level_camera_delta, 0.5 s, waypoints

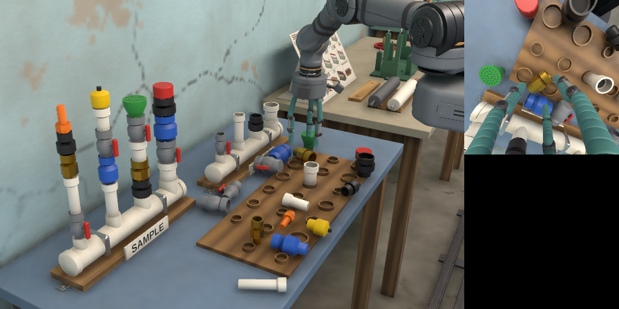R 224 647 1479, -1 100 -2, 64 -1 -77, 71. Base. Camera 1504, 0 43 90, 100 0 0

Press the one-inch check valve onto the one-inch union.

R501504500501499499500 B500500500
